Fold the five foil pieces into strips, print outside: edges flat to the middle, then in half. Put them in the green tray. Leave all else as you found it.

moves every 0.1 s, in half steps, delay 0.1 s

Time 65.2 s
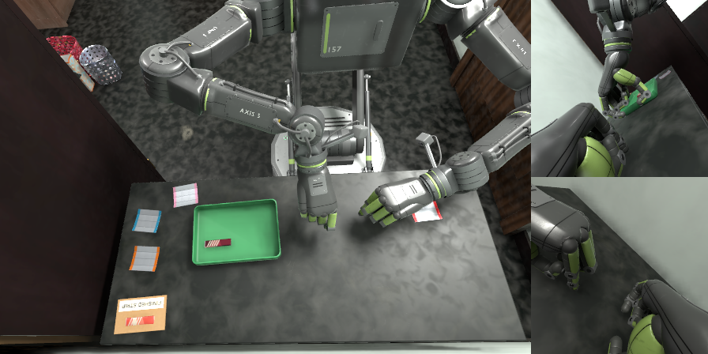C563 R516670318500600500516500401022t516521606i517573608m506544575r490540566l479539560e441609371 L540673319443580481576560526000t521456580i518452625m506457574r490460567l478461560e646652378

hold
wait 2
R478486504500504500500t499490506i498510506 L502496500
R454476508502508500500 L504494500500498500500
R430478514504512500500i499507504 L504492502
R412488518504516500500t499497501e444502552 L504490504
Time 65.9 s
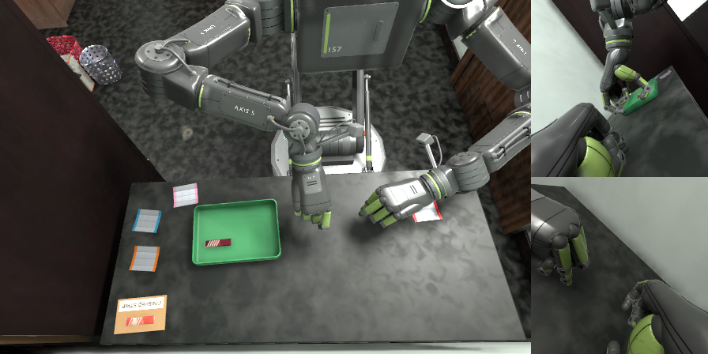C563 R511668319500600501513501401033t516514611i515581613m506544575r490540566l479539560e437608374 L541673319443580480576560526000t521456580i518452625m506457574r490460567l478461560e646651378

R402494518504518500500e442502560 L506490502
R404496518504516500500 L508492502
R404498518506516500500 L508492502
R406498518506516500500 L506492502
R406498518504516500500 L506492502
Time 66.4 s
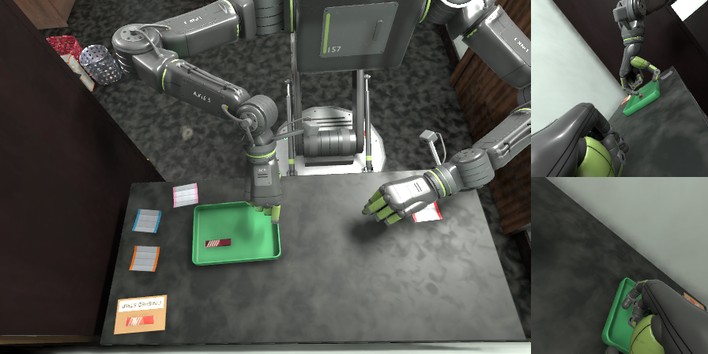C563 R486666324501600505498505400037t515511612i515582614m506544575r490540566l479539560e422610390 L542671319444580480576560526000t521456580i518452625m506457574r490460567l478461560e647650379

R404498518504518500500 L504494502
R402498518504518500500
R404498516504516500500
R404498516504516502500
R406496518506516502500
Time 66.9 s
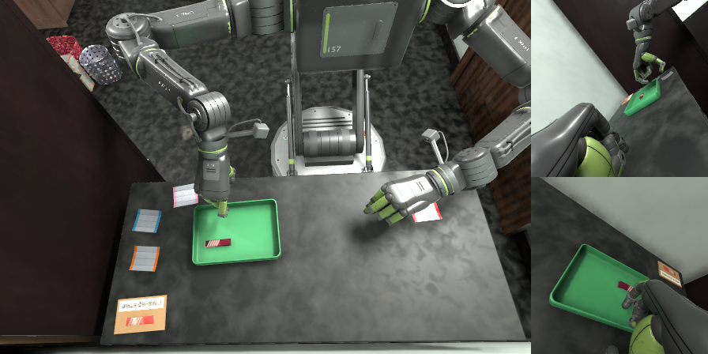C563 R459666329503600509483509402037t515511612i515582614m506544575r490540566l479539560e412616408 L543670319444580480576560526000t521456580i518452625m506457574r490460567l478461560e648650379

R406496518506518500500
R408498516504518500500 L502498502
R424500514504514502500
R446498512502508502500
R474498506500504500500
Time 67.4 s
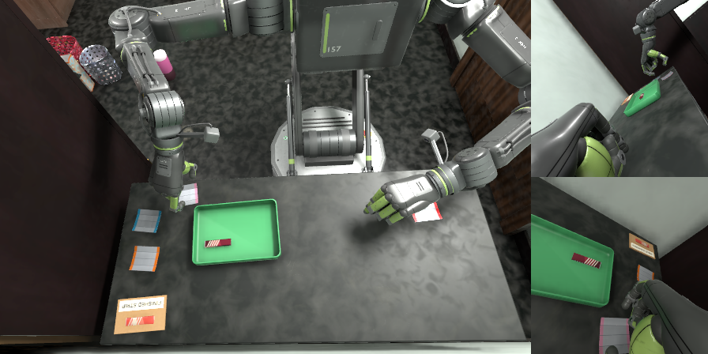C563 R433667334505599513467514406037t515511612i515582614m506544575r490540566l479539560e408621421 L543670319444580480576560526000t521456580i518452625m506457574r490460567l478461560e648650379

R494498502500502500500
hold
hold
hold
hold
R508508526
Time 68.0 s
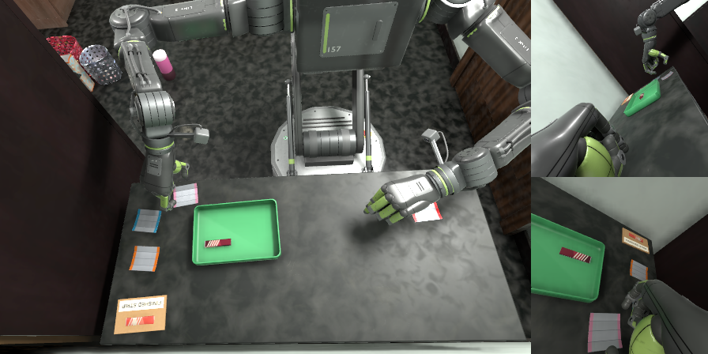C563 R431667334505599513466514407037t515511612i515582614m506544575r490540566l479539560e408622422 L543670319444580480576560526000t521456580i518452625m506457574r490460567l478461560e648650379

R514520548
R514534550
R512540538
R508538520
R504526506
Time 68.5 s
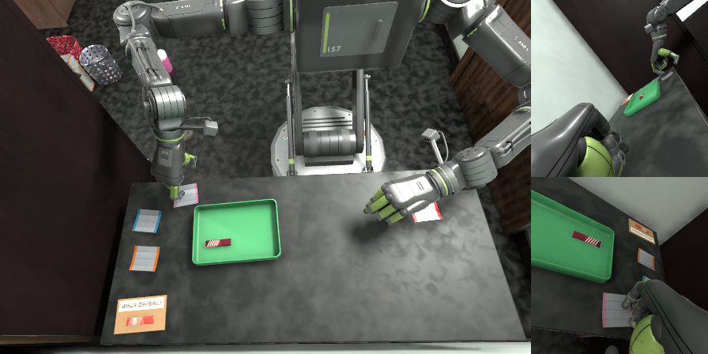C563 R434674343505599513466514407037t515511612i515582614m506544575r490540566l479539560e408625430 L543670319444580480576560526000t521456580i518452625m506457574r490460567l478461560e648650379

R502514502
R502506502
hold
Ri500502501
R504506502
R512506502
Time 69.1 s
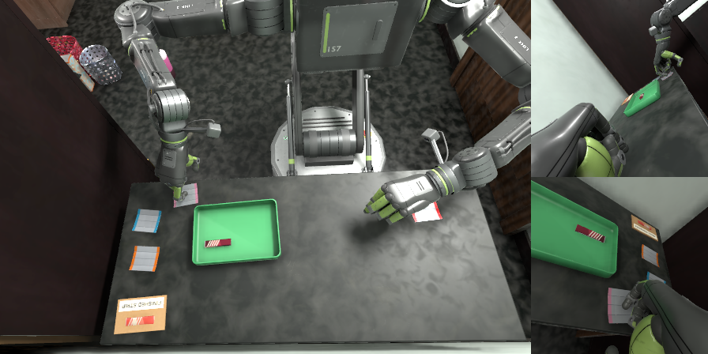C563 R434677344505599512466513407036t515511612i515581612m506544575r490540566l479539560e408625431 L543670319444580480576560526000t521456580i518452625m506457574r490460567l478461560e648650379

R522506504
R532506504i500502502
R540506504i500503502
R546506504
R548506506
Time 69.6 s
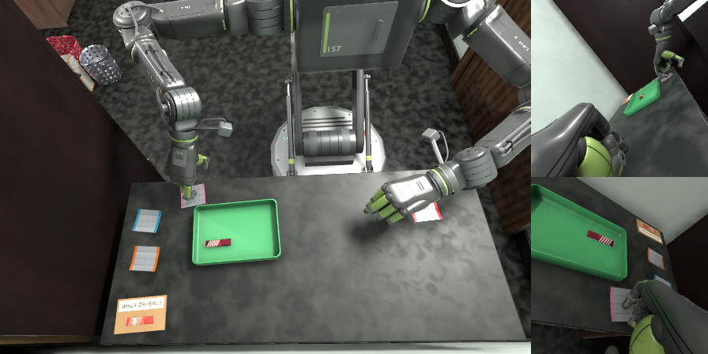C563 R441677344504599511466512407037t514511612i515582613m506544575r490540566l479539560e408624428 L543670319444580480576560526000t521456580i518452625m506457574r490460567l478461560e648650379

R542506506i500502502
R532506506
R518508504
hold
hold
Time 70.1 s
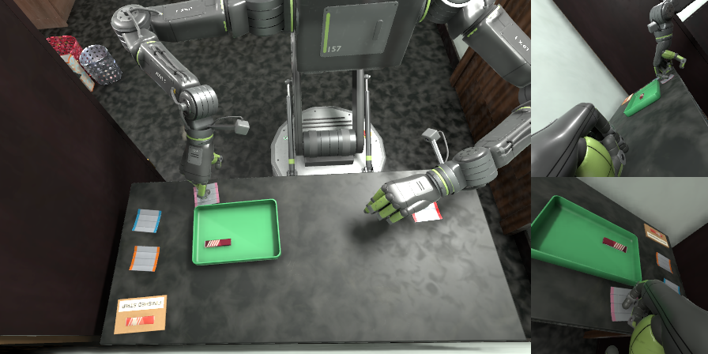C563 R449677344504599511466512407037t515511612i515582613m506544575r490540566l479539560e408623423 L543670319444580480576560526000t521456580i518452625m506457574r490460567l478461560e648650379

R504494502
R504482504t501498504i501507508
R502480504t501491511i501519511
R500484506498500502500t500482511i501514509
R498492510498500502500t500485507
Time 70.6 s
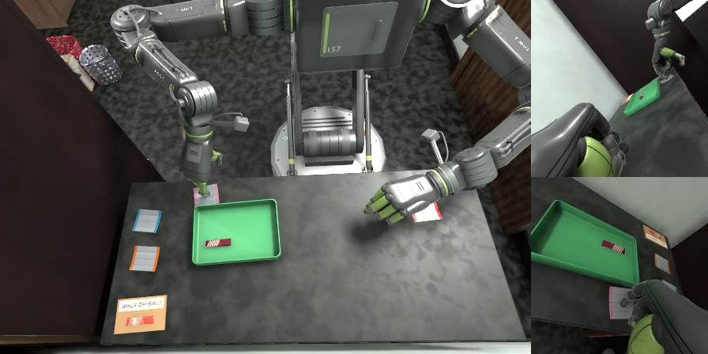C563 R449673345505599512466513407050t516505620i515595625m506544575r490540566l479539560e408623423 L543670319444580480576560526000t521456580i518452625m506457574r490460567l478461560e648650379

R498494508496500502500t501491502i500504499
R498490508t500498500i499502499
R500488510496500502500t499499500
R500488510496500502500t499499500
R500490508496500500500
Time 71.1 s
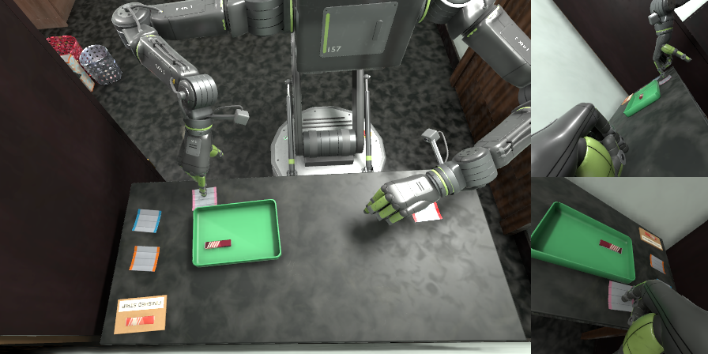C563 R448672347503600508466509406066t515492624i515602624m506544575r490540566l479539560e408624427 L543670319444580480576560526000t521456580i518452625m506457574r490460567l478461560e648650379

R500492506496500500500
hold
R502496504
R502498502
hold
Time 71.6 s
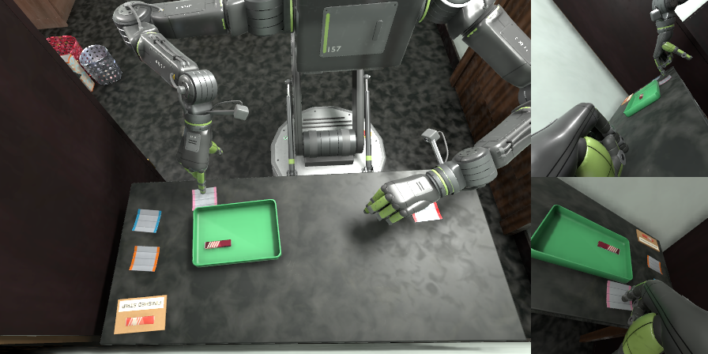C563 R448671348503600506466507406067t515492624i515602624m506544575r490540566l479539560e408624429 L543670319444580480576560526000t521456580i518452625m506457574r490460567l478461560e648650379

hold
R502504492
R502510484
R504516488
R504518498
R510512508
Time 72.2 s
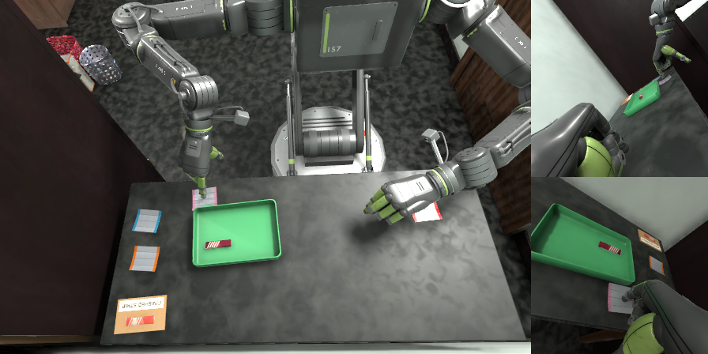C563 R448673346503600507466507406067t515492624i515602624m506544575r490540566l479539560e408624426 L543670319444580480576560526000t521456580i518452625m506457574r490460567l478461560e648650379

R518504516
R534500520i501499501
R548500520i501498501
R560500516i501497501
R562500510i501497501
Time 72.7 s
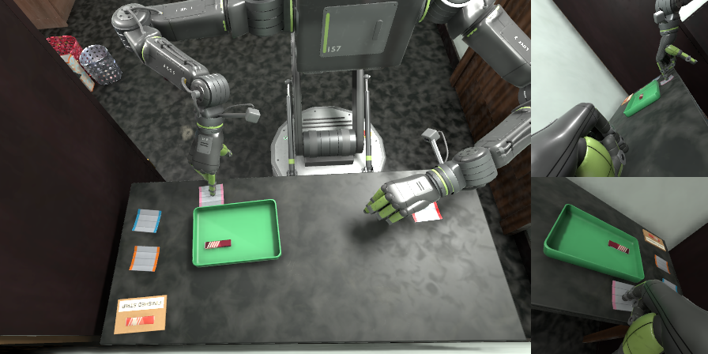C563 R455675349502600506466506406068t515492624i515604624m506544575r490540566l479539560e408624424 L543670319444580480576560526000t521456580i518452625m506457574r490460567l478461560e648650379

R558502508i501497501
R548502506e514482452
R528502504e508488470
Ri501497501e504496490
hold
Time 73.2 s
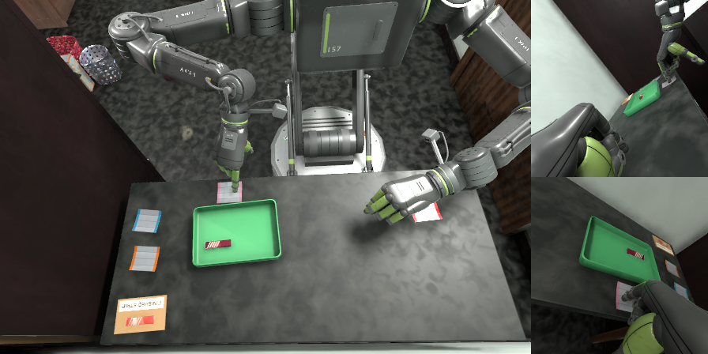C563 R468675350502600505466506406067t515492624i515603625m506544575r490540566l479539560e410621412 L543670319444580480576560526000t521456580i518452625m506457574r490460567l478461560e648650379

Ri500497501
hold
Ri500496501
Ri500495501
hold
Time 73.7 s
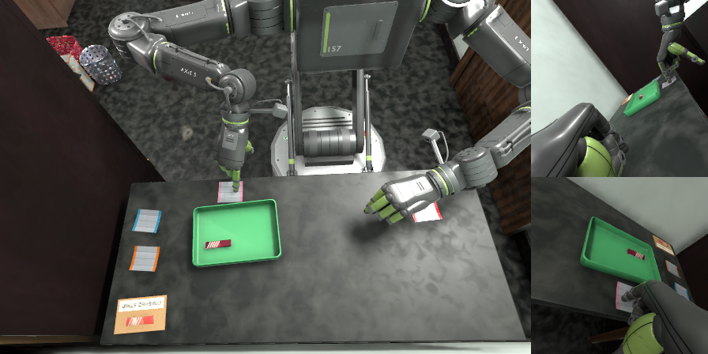C563 R468675350502600505466506406067t515492624i515602625m506544575r490540566l479539560e410620412 L543670319444580480576560526000t521456580i518452625m506457574r490460567l478461560e648650379

R500504504i500494501
R502506506504500500500
R510506506i500492502
R520506506i501490503
R536506506i501489503
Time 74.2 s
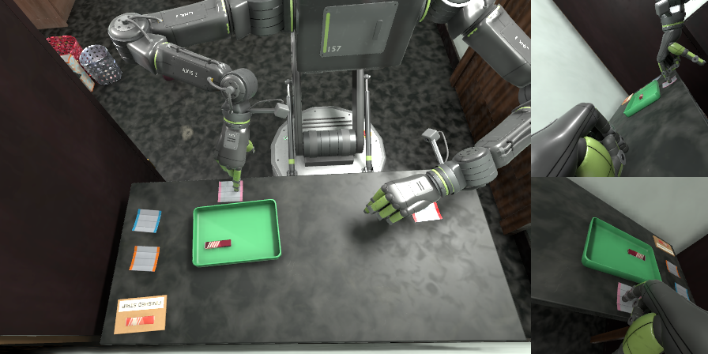C563 R470675350502600505466505406066t515492624i514601625m506544575r490540566l479539560e411620410 L543670319444580480576560526000t521456580i518452625m506457574r490460567l478461560e648650379

R546508506i502489503
R554508506
R556508506i503490502
R550508506i503491502
R538508506i504493502
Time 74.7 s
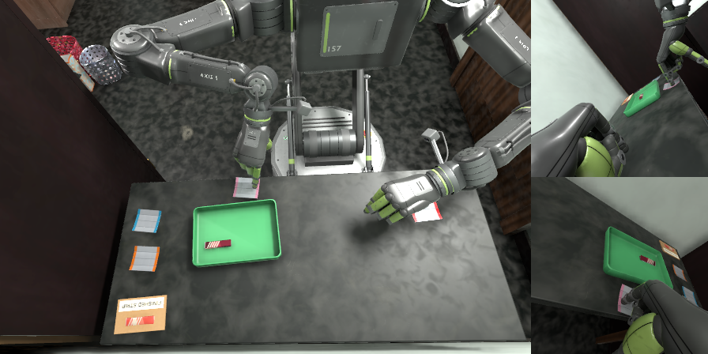C563 R482674350501600504465504406064t515492624i514597626m506544575r490540566l479539560e416618398 L543670319444580480576560526000t521456580i518452625m506457574r490460567l478461560e648650379

R522510506i504494501e512492478
hold
Ri502495501
hold
hold
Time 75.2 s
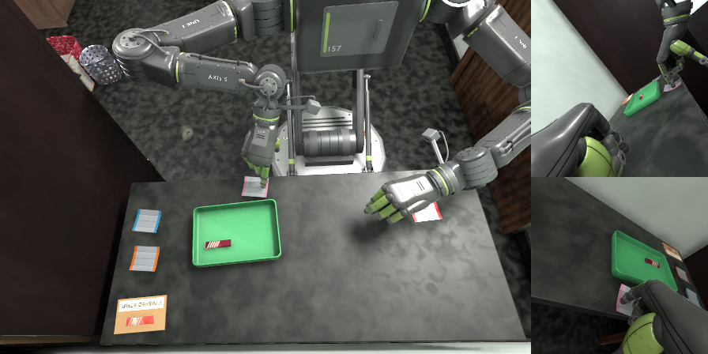C563 R486674351502600504465504406064t515492624i515597626m506544575r490540566l479539560e420616392 L543670319444580480576560526000t521456580i518452625m506457574r490460567l478461560e648650379

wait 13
Ri501495501
hold
hold
hold
hold
hold
hold
hold
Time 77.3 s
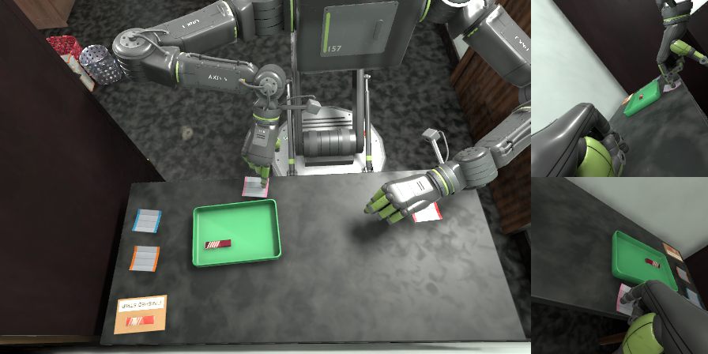C563 R486674351502600504466504406064t515492624i515597626m506544575r490540566l479539560e419616392 L543670319444580480576560526000t521456580i518452625m506457574r490460567l478461560e648650379

hold
hold
hold
Ri501494501
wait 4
Ri500493501
hold
hold
Ri501492502
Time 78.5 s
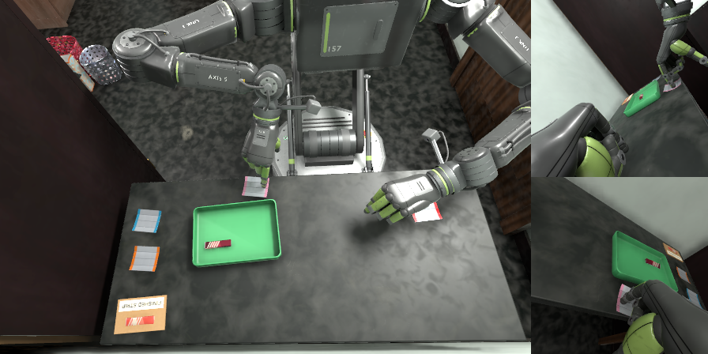C563 R486674350502600504466504406064t515492624i515597626m506544575r490540566l479539560e419616392 L543670319444580480576560526000t521456580i518452625m506457574r490460567l478461560e648650379

hold
Ri501491502
hold
Ri501492501
R500508504t500505500i500493501
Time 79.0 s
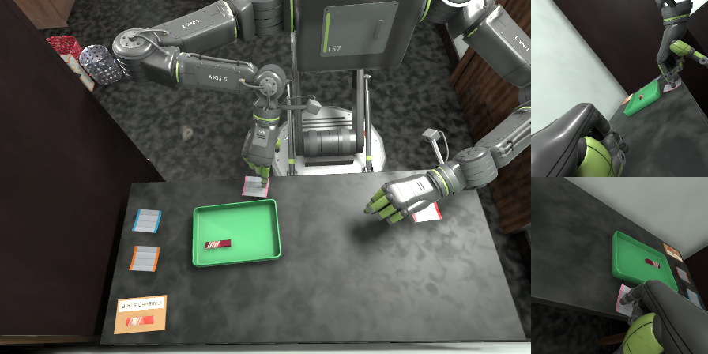C563 R486674350502600504466504406063t515492624i515596626m506544575r490540566l479539560e419616392 L543670319444580480576560526000t521456580i518452625m506457574r490460567l478461560e648650379

R500500504t500512500i500490497
R498490506t500512498i500491495
R494488502t500510493i500491491
R490492496504500498500t500507491i500497492
R486498492504500498500t500503494i500497492
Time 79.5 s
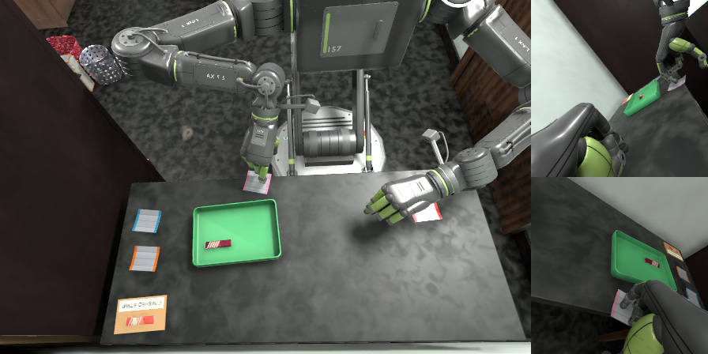C563 R485673351502600506466507406042t515507620i515584619m506544575r490540566l479539560e419616393 L543670319444580480576560526000t521456580i518452625m506457574r490460567l478461560e648650379

R484502492504500500500t500503495i500499497
R482502490504500500500t500504498i500497499m500500499r500500499l500500499
R480502490504500498500t500502496i500500499r499500500l501500500
R480500490504500498500t500500498
R480500490504500498500
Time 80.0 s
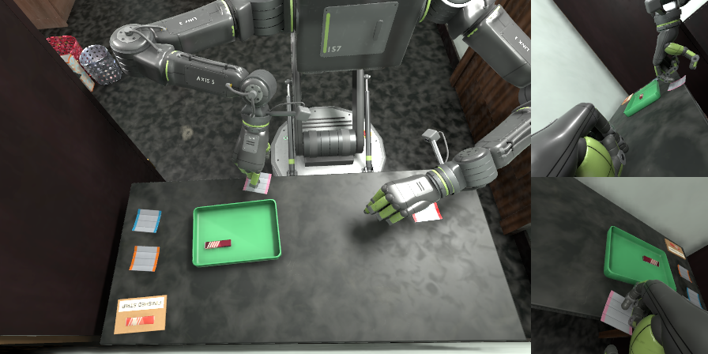C563 R480674348504599511466511407036t515512613i515581614m506544574r490540566l479539560e417617397 L543670319444580480576560526000t521456580i518452625m506457574r490460567l478461560e648650379

R482500490m500500501
R488502494502500500500
R494508498r501500500
R498514500
R500516502500500500500
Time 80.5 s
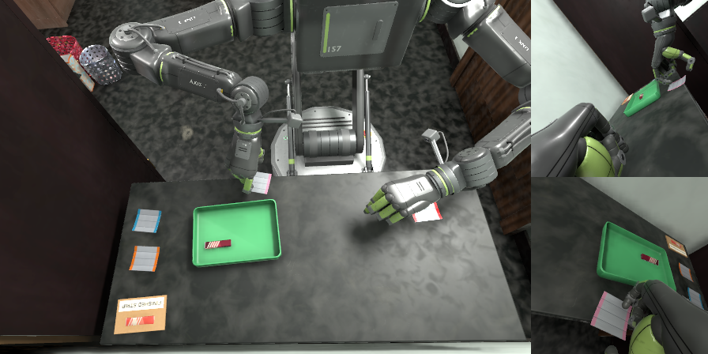C563 R476675346504599513466514407037t515511613i515582613m506544575r490540566l479539560e415618400 L543670319444580480576560526000t521456580i518452625m506457574r490460567l478461560e648650379

R502514502
hold
R504508504i500502502
R514508504
R526508504
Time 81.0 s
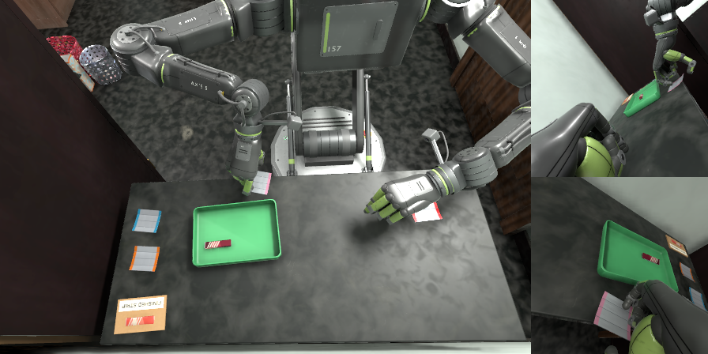C563 R476677345504599512466512407037t515511613i515581612m506544575r491540566l479539560e415619400 L543670319444580480576560526000t521456580i518452625m506457574r490460567l478461560e648650379

R540508504i500503503
R550508504e528488452
R554510502
R554510502
R552510504i500503503
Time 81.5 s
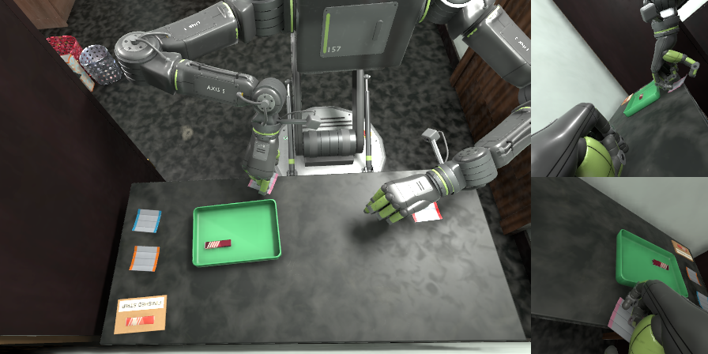C563 R488677345504599511466511407037t515511613i515581613m506544575r491540566l479539560e421616390 L543670319444580480576560526000t521456580i518452625m506457574r490460567l478461560e648650379

R552510504i501503503
R552512502
R554512500
R554512494
R550512486
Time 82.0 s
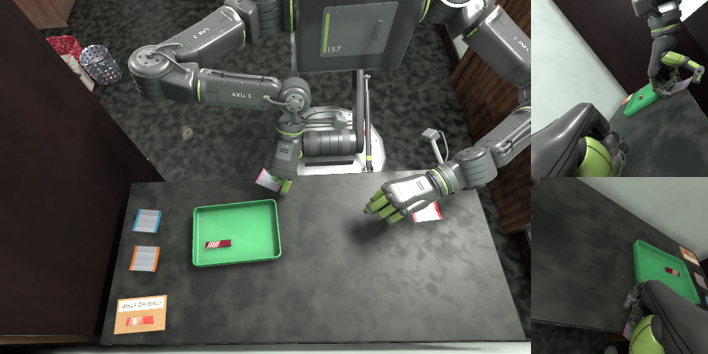C563 R501676344504599510465511407038t515511613i514583613m506544575r491540566l479539560e431615377 L543670319444580480576560526000t521456580i518452625m506457574r490460567l478461560e648650379

R548512478506498498500e544498464
R546512474
R544512472
R542512470
R542512470i502506502
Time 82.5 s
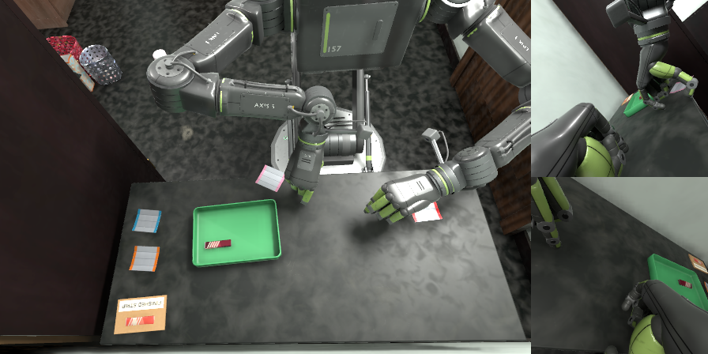C563 R512677337504599511465512407036t515511613i515579613m506544575r491540566l479539560e443614368 L543670319444580480576560526000t521456580i518452625m506457574r490460567l478461560e648650379

R542512470
R542512472i501508502
R542512472i501509502
R536512476
R526512482i500509503
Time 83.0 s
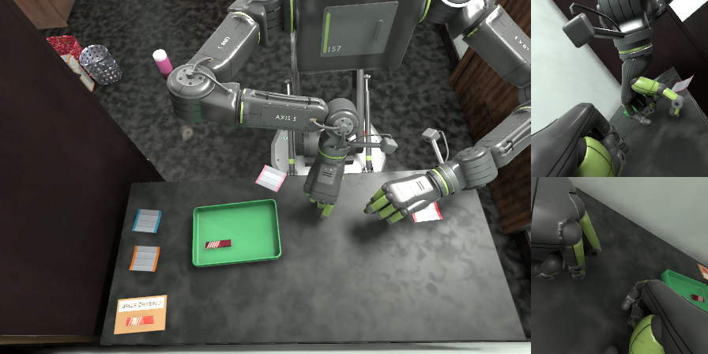C563 R522677328504599511466512407036t515511613i516580613m506544575r491540566l479539560e453615362 L543670319444580480576560526000t521456580i518452625m506457574r490460567l478461560e648650379

R516512492i500509503
hold
Ri500509503
hold
R500510502
R500500502e502494500
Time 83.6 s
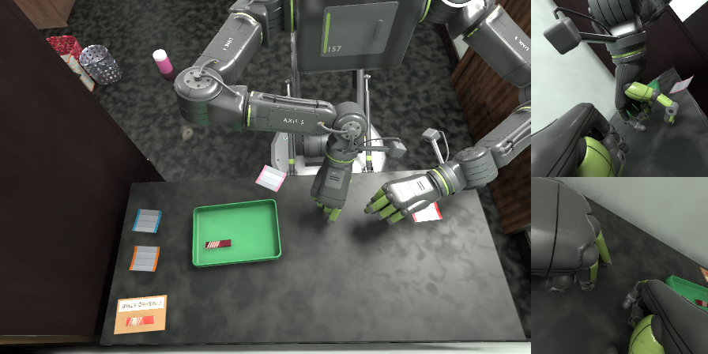C563 R525676326504599511466512407038t515511613i515583613m506544575r491540566l479539560e457615360 L543670319444580480576560526000t521456580i518452625m506457574r490460567l478461560e648650379

R500484502e500484502
R498464502
R496446502t500504496i500495495 L498498502
R478454500500496500500t501506494i501484492 L484492510
R456474496498494500500 L466486518
